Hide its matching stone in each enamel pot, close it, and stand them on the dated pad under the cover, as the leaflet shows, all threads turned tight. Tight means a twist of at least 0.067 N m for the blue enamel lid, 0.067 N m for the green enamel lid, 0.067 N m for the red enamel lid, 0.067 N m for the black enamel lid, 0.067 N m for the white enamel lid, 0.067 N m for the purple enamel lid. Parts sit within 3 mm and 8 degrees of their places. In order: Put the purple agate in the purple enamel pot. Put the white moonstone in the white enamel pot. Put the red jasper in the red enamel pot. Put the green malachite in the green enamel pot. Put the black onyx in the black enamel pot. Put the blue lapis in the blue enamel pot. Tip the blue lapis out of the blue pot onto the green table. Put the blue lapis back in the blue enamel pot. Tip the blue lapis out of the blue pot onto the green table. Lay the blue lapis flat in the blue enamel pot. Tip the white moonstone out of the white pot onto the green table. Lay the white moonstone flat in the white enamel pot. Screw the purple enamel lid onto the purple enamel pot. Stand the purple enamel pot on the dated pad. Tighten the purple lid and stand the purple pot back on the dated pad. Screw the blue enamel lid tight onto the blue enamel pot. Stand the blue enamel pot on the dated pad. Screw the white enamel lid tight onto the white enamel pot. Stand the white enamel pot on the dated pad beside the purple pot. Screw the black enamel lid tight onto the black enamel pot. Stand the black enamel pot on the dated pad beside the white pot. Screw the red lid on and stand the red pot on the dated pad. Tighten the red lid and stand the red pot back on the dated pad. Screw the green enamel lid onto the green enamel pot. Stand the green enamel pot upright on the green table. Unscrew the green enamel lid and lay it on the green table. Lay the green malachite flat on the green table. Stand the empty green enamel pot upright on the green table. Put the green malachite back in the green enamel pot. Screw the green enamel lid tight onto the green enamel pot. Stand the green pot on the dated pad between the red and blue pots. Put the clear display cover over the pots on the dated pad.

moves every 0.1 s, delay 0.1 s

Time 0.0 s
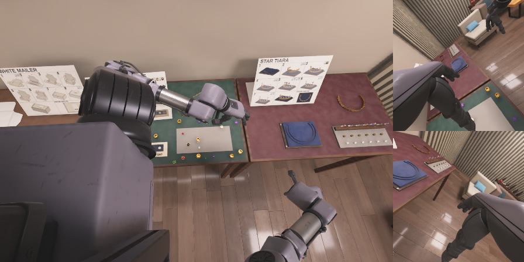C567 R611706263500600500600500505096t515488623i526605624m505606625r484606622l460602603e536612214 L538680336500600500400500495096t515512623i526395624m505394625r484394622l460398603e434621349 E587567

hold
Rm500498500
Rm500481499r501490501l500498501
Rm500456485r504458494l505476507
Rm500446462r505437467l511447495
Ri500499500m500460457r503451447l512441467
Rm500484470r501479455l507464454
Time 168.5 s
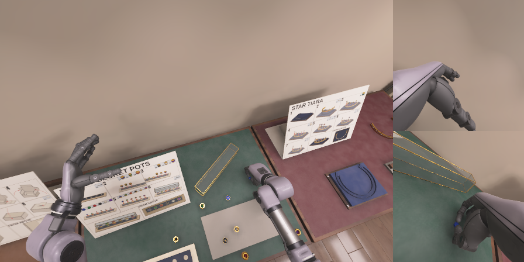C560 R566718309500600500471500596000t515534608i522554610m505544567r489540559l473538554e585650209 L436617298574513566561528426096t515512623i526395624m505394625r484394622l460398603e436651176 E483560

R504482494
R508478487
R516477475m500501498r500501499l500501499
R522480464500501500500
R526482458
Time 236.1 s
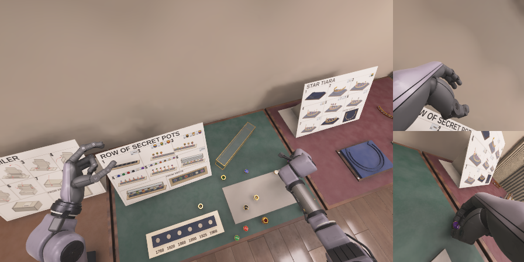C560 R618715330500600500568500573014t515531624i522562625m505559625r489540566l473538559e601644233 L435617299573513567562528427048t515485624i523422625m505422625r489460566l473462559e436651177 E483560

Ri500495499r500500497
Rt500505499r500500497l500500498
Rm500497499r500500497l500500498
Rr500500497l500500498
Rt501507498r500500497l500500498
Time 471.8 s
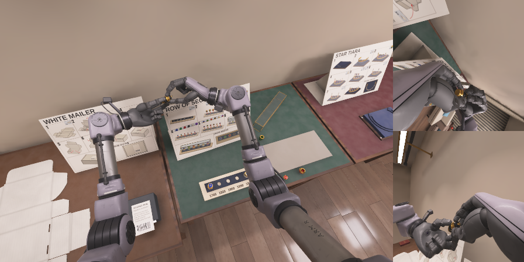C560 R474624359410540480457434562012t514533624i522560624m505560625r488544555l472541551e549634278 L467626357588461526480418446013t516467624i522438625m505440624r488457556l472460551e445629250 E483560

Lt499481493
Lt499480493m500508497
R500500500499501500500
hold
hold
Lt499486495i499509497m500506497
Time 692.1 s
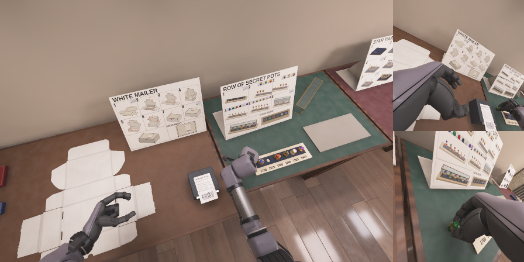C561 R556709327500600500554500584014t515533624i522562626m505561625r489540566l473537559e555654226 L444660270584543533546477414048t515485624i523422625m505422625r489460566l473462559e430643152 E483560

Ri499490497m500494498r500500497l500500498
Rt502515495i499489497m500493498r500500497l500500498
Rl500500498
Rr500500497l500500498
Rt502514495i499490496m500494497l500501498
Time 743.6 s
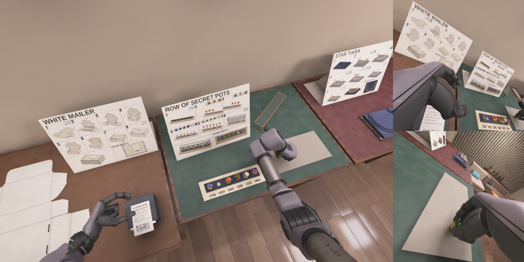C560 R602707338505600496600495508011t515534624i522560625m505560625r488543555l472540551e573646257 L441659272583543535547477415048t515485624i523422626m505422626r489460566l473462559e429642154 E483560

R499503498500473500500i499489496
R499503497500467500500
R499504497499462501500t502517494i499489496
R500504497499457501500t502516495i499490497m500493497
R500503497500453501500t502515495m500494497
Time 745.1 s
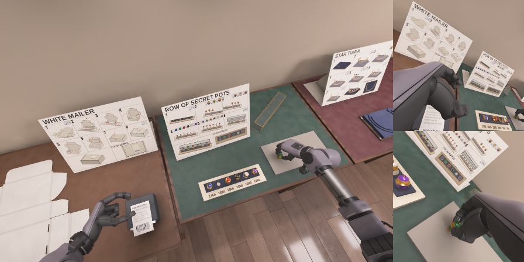C560 R603707337502600507436496577011t516534624i522560625m505560624r488543555l472540551e616631240 L441659272583543535547477415048t515485624i523422626m505422626r489460566l473462559e429642154 E483560

R500503498500465501500t500517494
R500503498499472501500
R499503498499478501500
R499503498499487500500t502515495
R499503498499495500500
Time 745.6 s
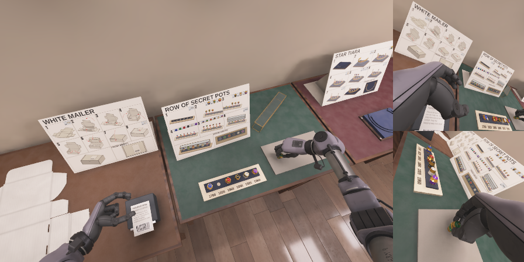C560 R603707338497600507407495536011t514534624i522560625m505560625r488543555l472540551e612628255 L441659272583543535547478415048t515485624i523422626m505422626r489460566l473462559e429642153 E483560

hold
hold
hold
R499498498t502514496i499491497
R499493498m500494498
R499489499t502512496i500492497m500495498
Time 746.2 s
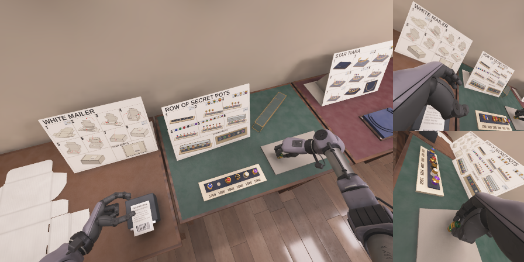C560 R603707337497600506406495535011t514534624i522560625m505560625r488543555l472540551e612628256 L441659272583543535547477415048t515485624i523422626m505422626r489460566l473462559e429642154 E483560

R500488500t502509498i500494498m500497499
R498488500500501500500
R496489499499502500500
R494490499499502500500
R493491499500503501500t501508498i500495499m500498499
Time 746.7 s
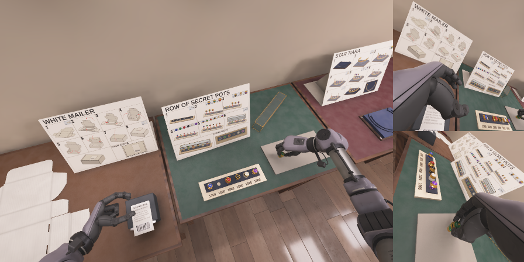C560 R602701337498600506407496536012t515533625i522560625m505560625r488543555l472540551e616626253 L441659272583543535547477415048t515485624i523422626m505422626r489460566l473462559e429642154 E483560

R491492499500503501500
R491493498499503500500t501507498
R490493499499504500500
R490494499499504500500t501506498i500495498m500498499r500500501l500500501
R490494499499504500500i500496498m500499499
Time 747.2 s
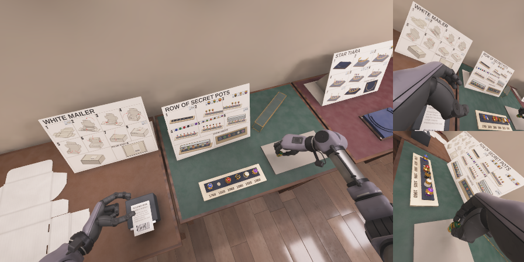C560 R597697336498600505409496541012t515533625i522561626m505560625r488543555l472540551e618625250 L441659272583543535547477415048t515485624i523422626m505422626r489460566l473462559e429642154 E483560

R489495499500504500500
R489495498500504500500t502509497i500495498m500498499
R489495498499504501500t502512496i500493498m500495498
R489495499499504500500t502514496i499491498m500494498
R489496499499504500500t502515495i499490497
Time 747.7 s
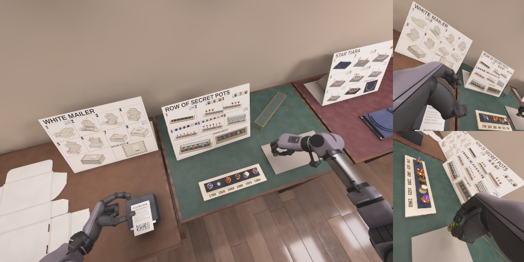C560 R592694335498600504412496548012t515533624i522561625m505560624r488543556l472540552e619625247 L441659272583543535547477415048t515485624i523422626m505422626r489460566l473462559e429642154 E483560

R489496498499505500500r500500499l500500499
R489496498500505500500t502514496i499491497
R489496499500504500500t502513496
R488497499499504500500i500492497m500495498
R488496499499504500500t501512496
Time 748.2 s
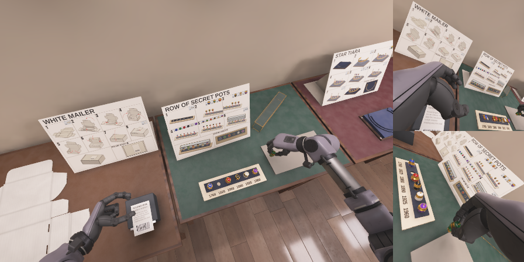C560 R586692335498600503416497555012t515533624i522560625m505560625r488543556l472540551e619627244 L441659272583543535547477415048t515485624i523422626m505422626r489460566l473462559e429642154 E483560

R489496498499504500500t501511497i500493498m500496498
R489496498499505500500
R489497499499504500500t502511497
R488497499500504500500
R489497498500504499500
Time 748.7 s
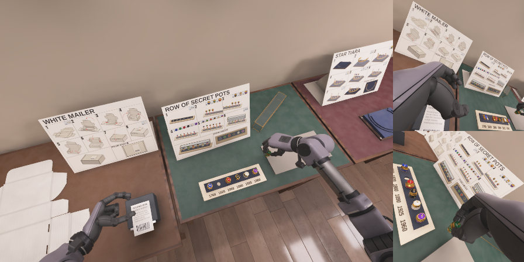C560 R580690334499600501421498561012t515533624i522560625m505560625r488543555l472540551e617630242 L441659272583543535547477415048t515485624i523422626m505422626r489460566l473462559e429642154 E483560

R489497498499504499500
R489497498499503500500
R488496499500503500500
R488497498500503500500
R488498498499503500500t501510497m500497499
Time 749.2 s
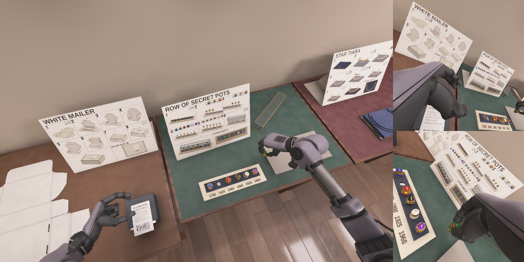C560 R575688333499600500425499566012t515533624i522561625m505560625r488543555l472540551e613633240 L441659272583543535547477415048t515485624i523422626m505422626r489460566l473462559e429642154 E483560

R489499499
R493500500500501500500
R497500500500501500500i500494498
hold
hold
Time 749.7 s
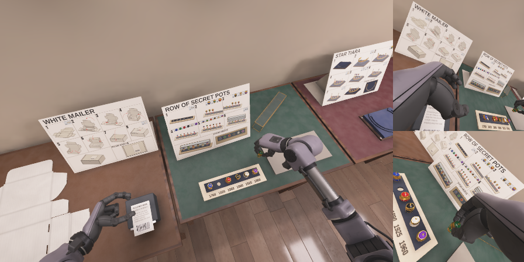C560 R570688332499600500427500569012t515533624i522561625m505560625r488543555l472540551e609637239 L441659272583543535547477415048t515485624i523422626m505422626r489460566l473462559e429642154 E483560

R492498507496507503500 L499509509500502498500t500498500i500501500m500501500
R483496514491515507500 L498517518501504497500
R474493521488520510500t502511497i500493498m500496498 L497521527503505495500
R471491522487522511500t502510497 L497522530504505494500
R467489522486523511500 L498521533506505493500
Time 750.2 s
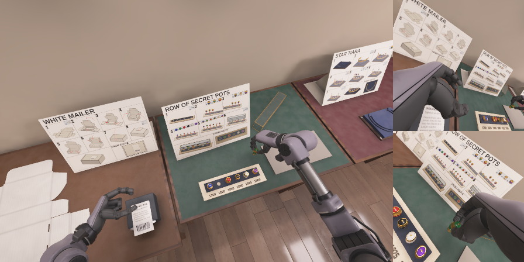C560 R564687337490599490440502580012t515533624i522561625m505560625r488543555l472540551e601640244 L440665279587539532542477412045t515483624i523423626m505423626r489460566l473462559e430645161 E483560

R462486523485524512500t501511497 L499518538508505492500
R456482524484524512500t501513496i500492497m500495498 L501513544510506490500
R455480524483523512500t502515496i499491497 L503508547512506489500
R454477522483522511500t502515495m500494498 L504501548514505489500
R453474521483521511500 L505495549515503489500
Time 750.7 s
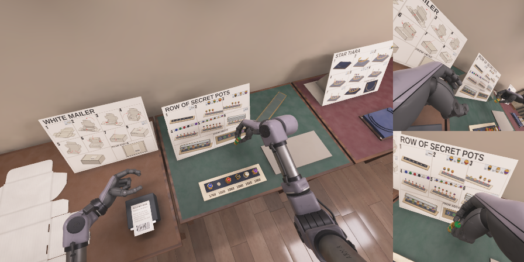C560 R543679347462589473476518595012t515533624i522560625m505560625r488543555l472540551e580644257 L441672298594519527530486406045t515483624i523423626m505423626r489460566l473462559e430650185 E483560

R452471519483520510500 L506488548515502489500
R454470517484519509500t502513496 L508483545515501489500
R453468515484518508500 L510478544516500489500
R452466514484517507500t502512496i500492497 L511474543515499489500
R453464512484516506500m500495497 L512471539514498490500
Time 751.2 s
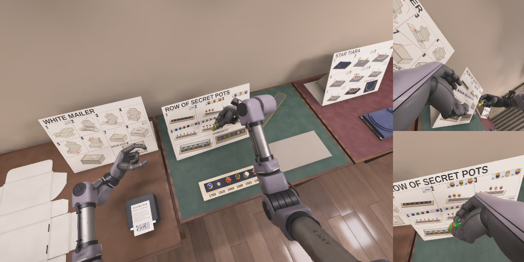C560 R518664356437571467504545589011t515534624i522560625m505560625r488543555l472540551e558640271 L445664322597492525525507403045t515483624i523423626m505423626r489460566l473462559e430647214 E483560

R455464508485515505500m500495498 L514469536513497491500
R457463505485514504500 L516469533512496492500
R459463504486513502500t502516495i499491497m500494497 L516468531510496493500
R461463503487513502500m500493497 L517469528509496493500
R463463501488512501500 L517469526508496493500
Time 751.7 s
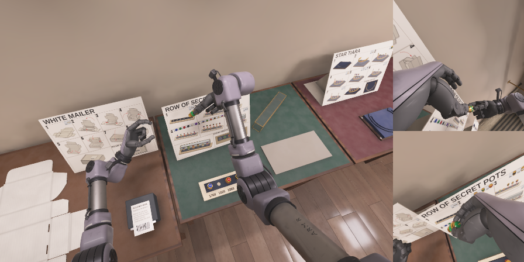C560 R495645361424557469521567571012t515534624i522560625m505560625r488543555l472540551e538629281 L452648341592472525532524409045t515483624i523423626m505423626r489460566l473462559e434639234 E483560

R467466498489511500500t503516495 L517472522507496494500
R470467497490510500500 L516474520506497495500
R473470496491509500500 L515476518505497496500
R478474496493507499500t502514495m500494497 L512479515504497496500
R486484497496504499500t501510497i500493498m500496498 L508487509
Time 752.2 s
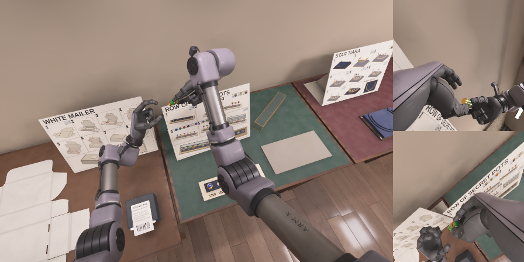C560 R478627360418550474533579551011t515534624i522561625m505560625r488543555l472540551e524617285 L460633352587459527541532415045t515483624i523423626m505423626r489460566l473462559e438631246 E483560

L503496503501499499500
hold
hold
hold
hold
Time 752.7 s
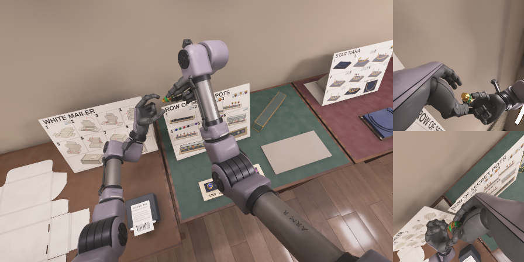C560 R474623359417550476535581547012t515534624i522561625m505560625r488543555l472540551e521613286 L462630355586456527543533416045t515483624i523423626m505423626r489460566l473462559e440630248 E483560

hold
R500500499499501501500 L504497502t500497500i500504500m500504500
L509494503t500493500i499508500m500508500
L512493504500499500500t500490500i499510500m500510500
R500500500500500501500 L511495504t500489500i499511500m500511500
L508496503t500491500i499506500m500506500
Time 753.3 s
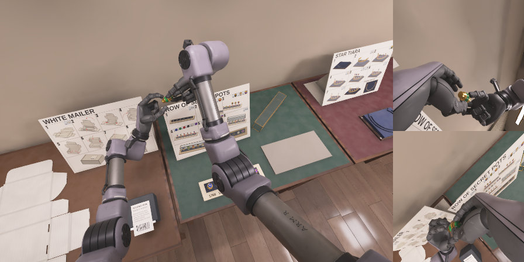C560 R474623359416549476535582546012t515534624i522561625m505560625r488543555l472540551e521614285 L465627356586457528544533416028t515475624i522432626m505432626r489460566l473462559e442630248 E483560

L507496502t500497500i500505499m500505499
L504498501499501500500t500497500
R500500500501500500500 L503498502t501495499i500505499m500504499
R499500500502499500500 L501499502498501500500t502488496i499507498m500506498r500500497l500500498
R499500499502499501500 L500499501498500499500t502487496i499508498m500506498
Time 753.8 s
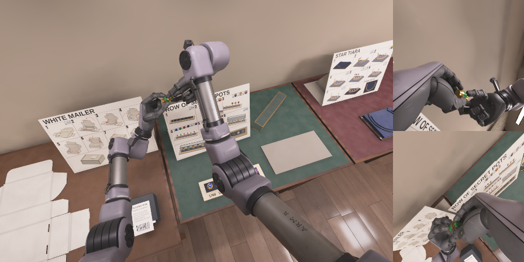C560 R474623359416549476534581547012t515534624i522561625m505560624r488543555l472540551e521614285 L468626357586457528543532416015t515469624i522438625m505439625r489460566l473462559e444631248 E483560

Rt501513496i500491497m500494498 L500500500498500499500t501487496i499508498m500506498r500500497l500500497
R500500499501499501500t501511497i500492497m500495498 Lt501490497i499507498m500505498r500500497
R499500500502499500500t501513496i500491497m500494498 L501500500499501500500t501489497l500500498
R499500500503499500500t501514495i499490497 L501500500498501499500r500500497l500500498
R499500499506497502500t502517495i499489497m500493497 L501500499495502499500t501491498i500505499m500503499r500499497l500500498
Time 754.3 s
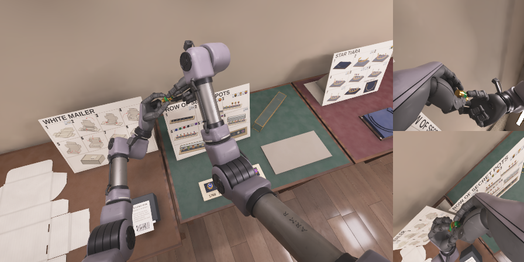C560 R474623359416549476533580550012t515534624i522561625m505560625r488543555l472540551e521615285 L468626357586457528543529414014t515468624i522439625m505440625r489460561l473462555e445632247 E483560

R500500499509495503500t502516495 L501500499492504498500l500499498
R500500499514493504500t501513496i499490497 L501500500489506497500m500504499r500499497l500499498
R499500500518492505500t501514495 L501500500487507496500t501492498m500504499l500499498
R499500499522490506500t501513496m500494498 L500500500484508496500t501494499i500504499m500503499r500499498l500499499
R499500499525488507500t501512496i500491497m500495498 L500500500481508495500t501496499m500502499r500499500
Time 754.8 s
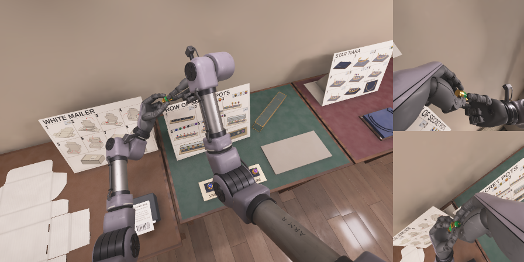C560 R474623359416549478522568570011t515534624i522561626m505560625r488543555l472540551e522620280 L468626357586457528536512407014t514468624i522439626m505439625r488458556l473461552e447636243 E483560

R499500499527487508500 L501499500479509494500t501497499i500503499r500500502l500500501
R500501499529486509500t501511497i500492497 L501499500478510494500t502498499m500501499r500501503l500500502
R501501499530486509500 L500499500477511494500i500503499r500501504l500501503
R501501499531485509500 L499499501476511494500t502494499
R501501499532485509500t502513496 L500499501476511493500t501490498i500504499m500504499r500500501
